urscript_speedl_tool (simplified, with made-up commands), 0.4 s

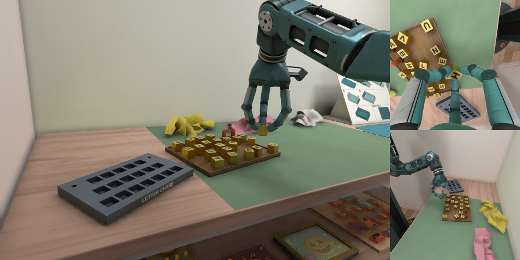R 173 133 578, 1 100 0, -20 0 -98, 21, tips 0 -17 152, 18 10 152, -17 10 153. Camera 248, 1 26 96, 100 -6 0

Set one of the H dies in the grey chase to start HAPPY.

speedl(in_tool([-0.197, 0.121, 0.001, 0.00, -0.01, -0.73]), a=5)
rq_move(245)
set_thumb([0.000, 0.000, 0.000])
set_index([0.000, 0.000, 0.000])
set_middle([0.000, 0.000, 0.000])
